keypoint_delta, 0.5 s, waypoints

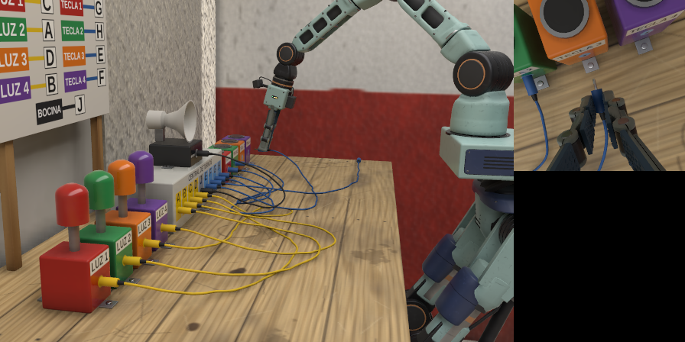R 30 321 1814, -25 97 6, 27 1 96, 12. Base. Camera 1205, 0 22 98, 100 -1 0

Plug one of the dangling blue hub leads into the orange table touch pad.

R474527507503499506494499483 B500500500
